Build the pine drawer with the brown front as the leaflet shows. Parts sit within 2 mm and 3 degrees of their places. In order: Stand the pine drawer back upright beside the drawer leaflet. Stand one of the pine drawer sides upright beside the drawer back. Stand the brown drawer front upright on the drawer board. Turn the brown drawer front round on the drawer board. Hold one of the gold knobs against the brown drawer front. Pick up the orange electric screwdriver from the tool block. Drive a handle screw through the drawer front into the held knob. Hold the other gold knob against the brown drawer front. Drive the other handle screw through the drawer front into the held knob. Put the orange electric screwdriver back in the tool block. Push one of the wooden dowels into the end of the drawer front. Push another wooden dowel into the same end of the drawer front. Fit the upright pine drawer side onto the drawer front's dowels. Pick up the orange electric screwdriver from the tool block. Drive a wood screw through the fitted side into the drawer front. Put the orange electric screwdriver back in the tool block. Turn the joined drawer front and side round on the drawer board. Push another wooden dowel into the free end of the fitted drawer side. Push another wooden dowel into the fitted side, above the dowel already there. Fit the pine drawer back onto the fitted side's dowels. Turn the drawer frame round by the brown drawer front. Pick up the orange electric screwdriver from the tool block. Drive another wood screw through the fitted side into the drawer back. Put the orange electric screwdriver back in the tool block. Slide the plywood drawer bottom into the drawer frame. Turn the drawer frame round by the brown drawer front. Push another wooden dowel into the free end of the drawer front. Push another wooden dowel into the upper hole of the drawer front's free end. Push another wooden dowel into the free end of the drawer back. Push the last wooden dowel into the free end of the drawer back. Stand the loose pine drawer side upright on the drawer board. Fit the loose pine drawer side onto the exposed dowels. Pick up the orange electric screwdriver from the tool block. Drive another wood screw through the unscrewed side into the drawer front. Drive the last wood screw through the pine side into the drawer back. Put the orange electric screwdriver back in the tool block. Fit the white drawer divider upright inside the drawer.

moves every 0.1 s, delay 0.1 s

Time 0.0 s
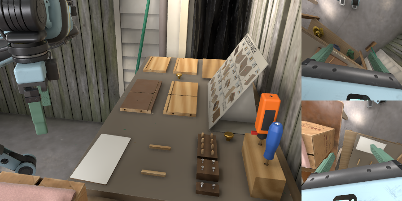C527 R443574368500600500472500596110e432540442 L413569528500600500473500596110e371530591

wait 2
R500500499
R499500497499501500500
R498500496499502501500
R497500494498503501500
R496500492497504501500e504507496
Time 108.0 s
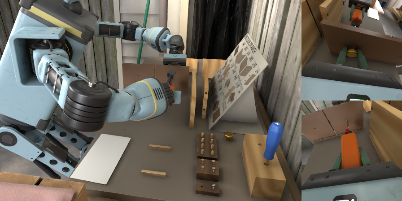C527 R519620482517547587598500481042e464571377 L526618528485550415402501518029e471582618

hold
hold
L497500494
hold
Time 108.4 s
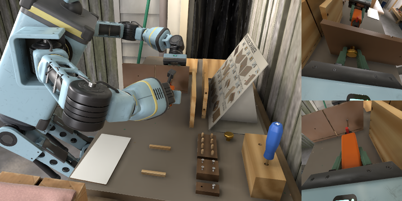C527 R519620482517547587598500481042e464571377 L526618528485550415402501518029e471582618

hold
hold
hold
hold
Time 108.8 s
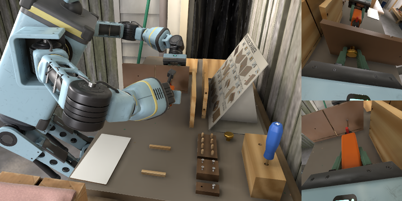C527 R518620482517547587598500481042e464571377 L526618528485550415402501518029e471582618

hold
hold
hold
hold
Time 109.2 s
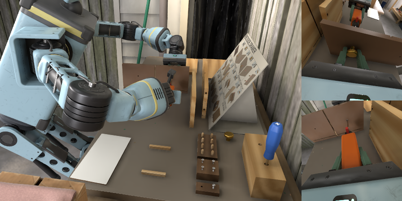C527 R518620482517547587598500481042e464571377 L526618528485550415402501518029e471582618

hold
R500499504
hold
R500499505 L498500493
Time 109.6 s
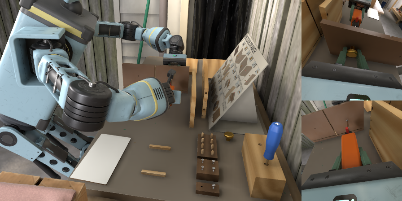C527 R518620482517547587598500481042e464571377 L526618528485550415402501518029e471582618

hold
L497499493
hold
hold
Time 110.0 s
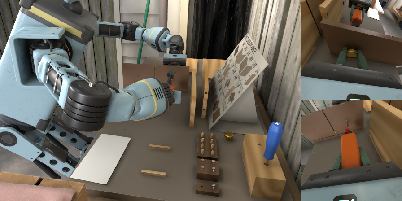C527 R518620482517547587598500481042e464571377 L526618528485551415402501518029e471582618

hold
hold
R500499505
hold
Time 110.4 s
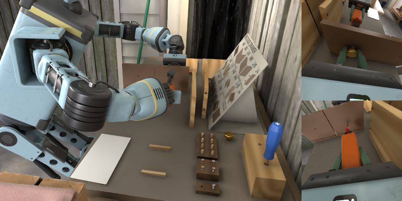C527 R518620482517546587598500481042e464571377 L526618528485551415402501518029e471582618

hold
R500500506
hold
hold
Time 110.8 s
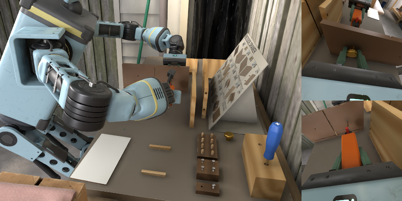C527 R518620482517546587598500481042e464571377 L526618528485551415402501518029e471582618

R500499505 L497500492
hold
hold
hold
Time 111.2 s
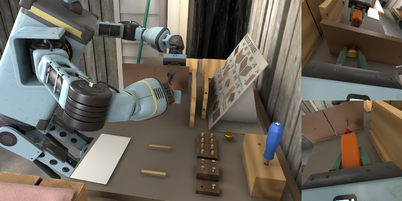C527 R518620482517547587598500481042e465571377 L526618528485551415402501518029e471582618

hold
hold
R500499506
hold
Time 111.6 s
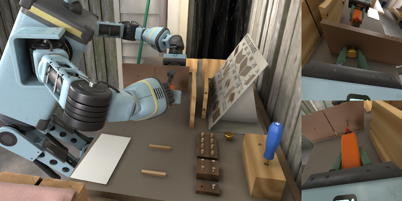C527 R518620482517547587598500481042e465571377 L526618528485551415402501518029e471582618

hold
hold
hold
hold
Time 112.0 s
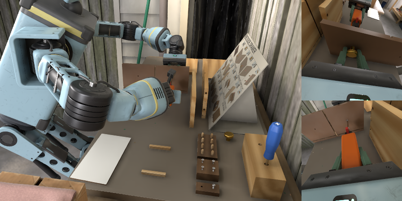C527 R518620483517547587598500481042e465571377 L526618528485551415402501518029e471582618

hold
hold
hold
hold
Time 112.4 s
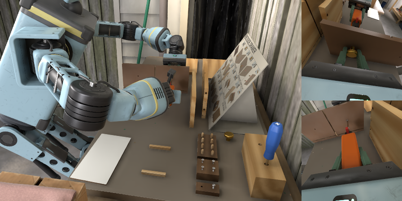C527 R519620483517547587598500481042e465571377 L526618528485551415402501518029e471582618

hold
hold
hold
R500499506501499500500 L497500492
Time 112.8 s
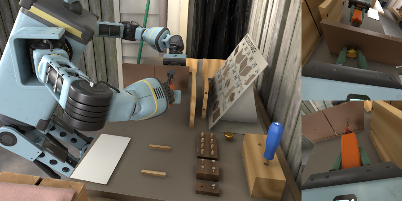C527 R519620483517547587598500481042e465571377 L526618527485550415402501518029e471582618

R500499507 L497500491
hold
L497500491499502500500
hold
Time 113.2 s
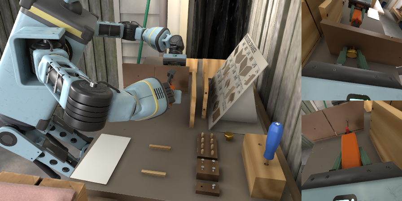C527 R519620483517546587598499481042e465571377 L526618527485551415402501518029e471582618

hold
hold
hold
hold
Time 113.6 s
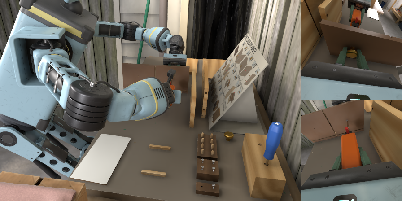C527 R519620483517546587598499481042e465571377 L526618527484550415402501518029e472582617

hold
hold
hold
hold
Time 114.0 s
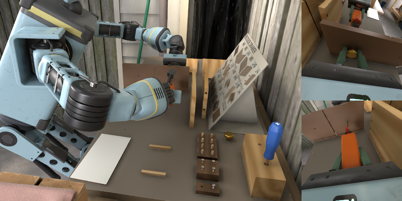C527 R519620483517546587598499481042e465571377 L526618527485550415402501518029e472582617

R499499508
hold
hold
hold
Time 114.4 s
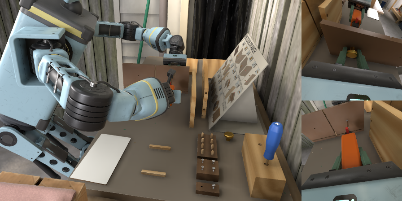C527 R519620483517546587598499481042e465571377 L526618527485550415402501518029e472582617

hold
hold
hold
hold
